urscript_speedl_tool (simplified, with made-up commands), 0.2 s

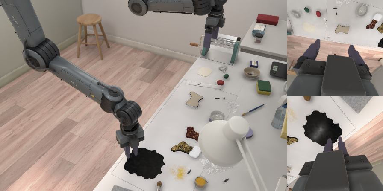R -56 824 683, -1 100 1, -90 0 -43, 22. L 312 583 1153, 0 100 0, -49 0 -87, 94. Base. Camera 909, -1 62 78, 100 1 0

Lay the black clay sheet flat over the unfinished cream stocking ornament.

right: speedl(in_tool([0.014, 0.033, 0.114, -0.01, 0.02, 0.28]), a=5)
right: rq_move(196)
left: speedl(in_tool([0.000, 0.000, 0.000, 0.00, 0.00, 0.00]), a=5)
left: rq_move(0)
set_base([0.000, 0.000, 0.00])
